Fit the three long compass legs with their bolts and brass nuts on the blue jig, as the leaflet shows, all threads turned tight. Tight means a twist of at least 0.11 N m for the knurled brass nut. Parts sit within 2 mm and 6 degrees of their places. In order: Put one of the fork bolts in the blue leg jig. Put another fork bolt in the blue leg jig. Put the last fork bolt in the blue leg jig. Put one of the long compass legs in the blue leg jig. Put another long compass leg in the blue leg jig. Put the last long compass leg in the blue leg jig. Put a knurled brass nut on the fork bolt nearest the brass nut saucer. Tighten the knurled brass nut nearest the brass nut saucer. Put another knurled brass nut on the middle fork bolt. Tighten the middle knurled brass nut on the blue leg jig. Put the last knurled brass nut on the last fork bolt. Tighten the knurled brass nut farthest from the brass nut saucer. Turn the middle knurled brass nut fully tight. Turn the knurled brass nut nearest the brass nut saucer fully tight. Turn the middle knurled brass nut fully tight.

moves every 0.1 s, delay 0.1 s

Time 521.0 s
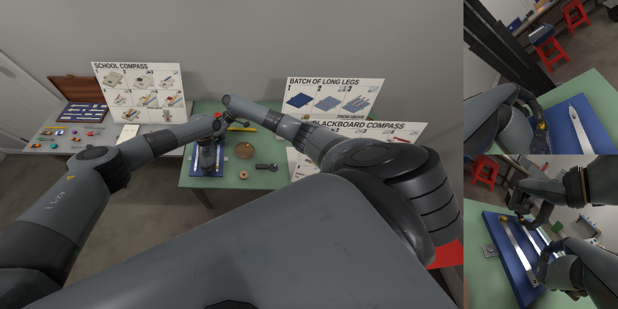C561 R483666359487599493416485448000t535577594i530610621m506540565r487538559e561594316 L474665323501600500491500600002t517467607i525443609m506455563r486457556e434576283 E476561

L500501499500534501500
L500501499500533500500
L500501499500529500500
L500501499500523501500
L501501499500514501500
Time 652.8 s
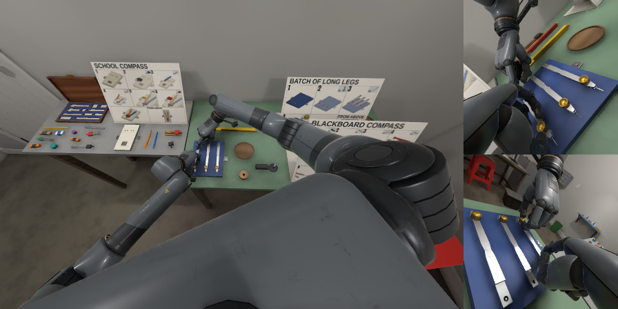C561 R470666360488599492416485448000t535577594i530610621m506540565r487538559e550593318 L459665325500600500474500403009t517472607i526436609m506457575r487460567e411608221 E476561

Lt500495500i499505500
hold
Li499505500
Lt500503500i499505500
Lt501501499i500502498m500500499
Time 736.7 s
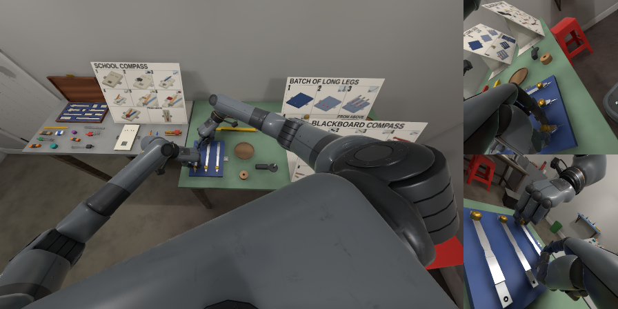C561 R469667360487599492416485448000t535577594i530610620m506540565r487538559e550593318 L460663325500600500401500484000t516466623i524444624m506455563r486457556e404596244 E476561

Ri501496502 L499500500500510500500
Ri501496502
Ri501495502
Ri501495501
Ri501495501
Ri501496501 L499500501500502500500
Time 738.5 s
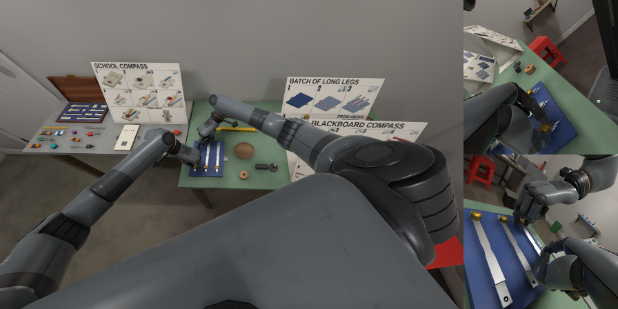C561 R469667360487599492416485448000t535577594i530610621m506540565r487538559e550593318 L460663324500600500400500509000t516466623i524443624m506455563r486457556e405594250 E476561

Ri501496501 L499500500500505500500
Ri501496502 L499500500500507500500
Ri501496502 L499500500500507500500
Ri501495502 L499500500500505500500
Ri501495501 L499500500500503500500
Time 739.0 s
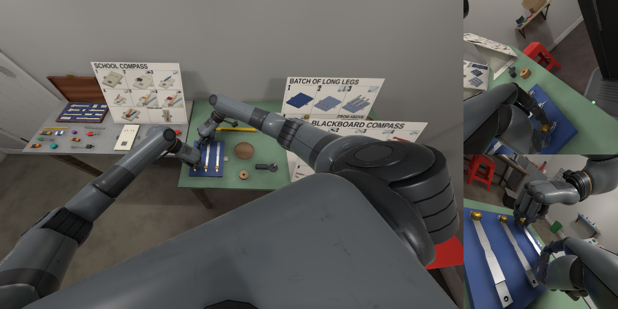C561 R469667360487599492416485448000t535577594i530610621m506540565r487538559e550593318 L460663324500600500402500519001t516466623i524443624m506455563r486457556e406594252 E476561

Ri501495501
Ri501496501
Ri501496502
Ri501495502 Lt505479492i498521489
Ri501495502 Lt502493498i500508497
Ri501495502 Lt500501500i500499500
Ri501496502 Li500499500
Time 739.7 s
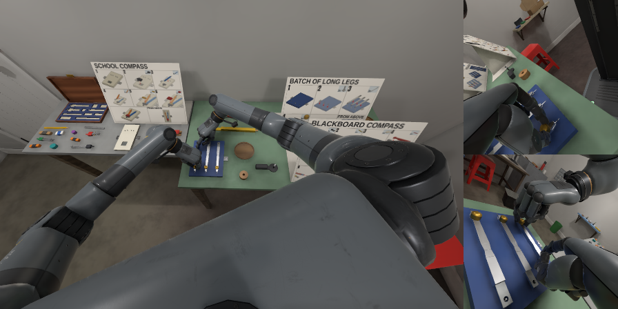C561 R469667359487599492416485448000t535577594i530610621m506540565r487538559e550593318 L460663324501600500402500519001t517466623i524442624m506455563r486457556e406594252 E476561

Ri501496502 L500500500t499502500i500499500
Ri501496501 Lt500502500i500499500
Ri501496501 Lt500504500i500497500
Ri501496501 Lt500503500
Ri501496501 Lm500500502r500501502
Ri501496501 Li500498500m500501506r500501505
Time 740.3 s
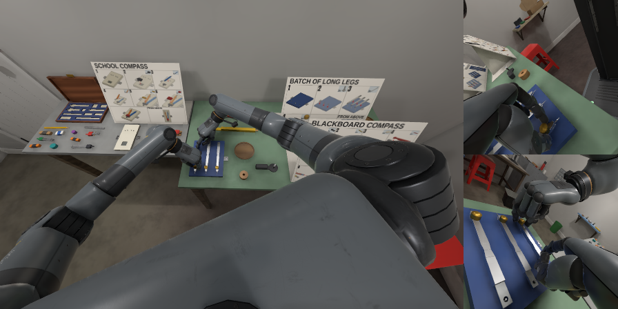C561 R469667360487599492416485448000t535577594i530610621m506540565r487538559e550593318 L460663324500600500402500520009t516471623i525437625m506455564r486457556e406594252 E476561

Ri501496501 L500500501500498500500t501500501m500502507r500502506
Ri501496502 L500500501500490500500m500501507r500502506
Ri501495502 L499500501500479500500m500500505r500501505
Ri501495502 L499500500500468501500m500499504r500500504
Ri501495502 L499500500500459501500
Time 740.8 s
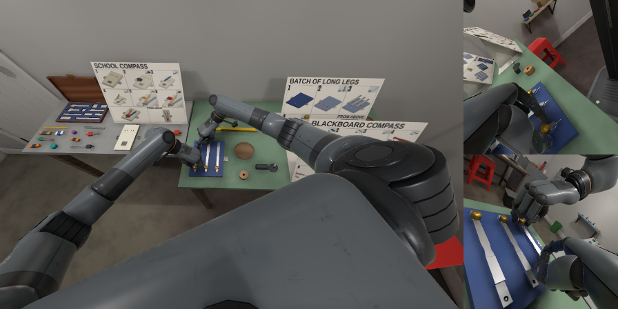C561 R469667359487599492416485448000t535577594i530610620m506540565r487538559e550593318 L460663325500600500400500498009t517472624i525436625m506457573r487460565e404596245 E476561

Ri501496502 L498500500501455500500
Ri501496502 L498500500501456500500
Ri501496502 L500500499501463500500e514520465
Ri501496501 L500500500501473500500
Ri501497501 L500500501501485500500
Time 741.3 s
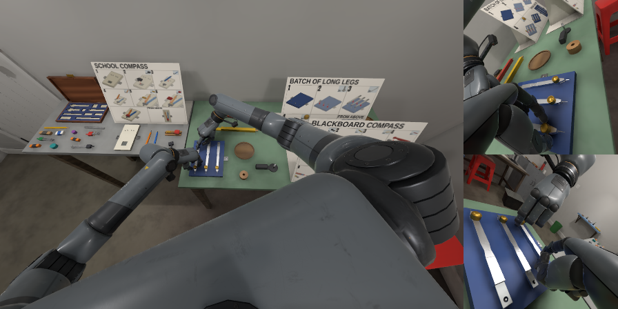C561 R469667360487599492416485448000t535577594i530610621m506540565r487538559e550593318 L459662325500600500428500431009t517472624i525436625m506456575r487460566e407605227 E476561

Ri501497501
Ri501496501 L500501500500499500500
Ri501496501
Ri501496501 Lt500497500i500503500
Ri501496501 L500501499t500494500i500505500
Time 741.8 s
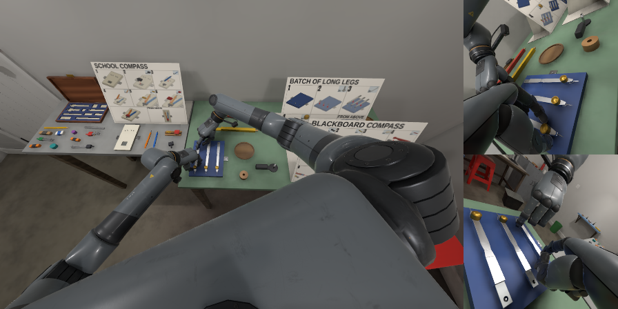C561 R469667360487599492416485448000t535577594i530610620m506540565r487538559e550593318 L459662325500600500434500425009t517472624i525436625m506456575r487460566e408606225 E476561

Ri501496501
Ri501496502 L500501499t500495500i500505500
Ri501495502 Lt501495498i500505498
Ri501495502 Lt502484494i499516493m500500498r500500498
Ri501496502 L500501500500501500500t504473488i498525487m500500497r500500497
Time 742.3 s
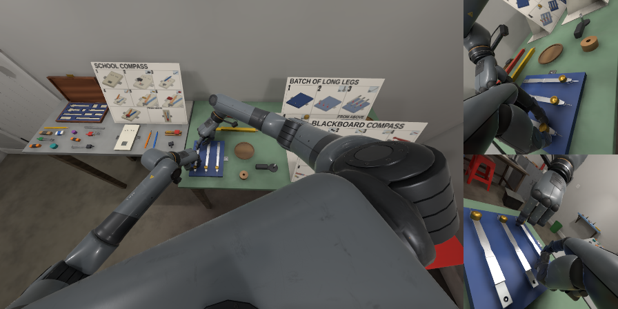C561 R469667360487599492416485448000t535577594i530610621m506540565r487538559e550593318 L459663324500600500434500425002t516467624i525441625m506456575r487460566e408606225 E476561

Ri501496502 L500500500500505500500t505471487i498528486m500500497
Ri501496502 L500500501500510500500m500500497r500500497
Ri501496501 L500500501500514500500i498527486m500500497r500500497
Ri501497501 L500500501500516500500m500500497
Ri501497501 L500500501500515500500m500500497r500500497
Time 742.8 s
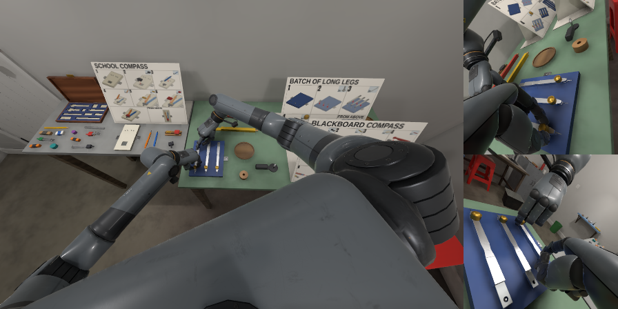C561 R469667360487599492416485448000t535577594i529610621m506540565r487538559e550593318 L459663324500600501423500436000t515465623i524442624m506456570r487460561e405602230 E476561

Ri501496501 L500500501499513500500
Ri501496501 L500500500499508500500m500500497r500499497
Ri501496501
Ri501496501 Lm500500497
Ri501496502 Lm500499498r500499499
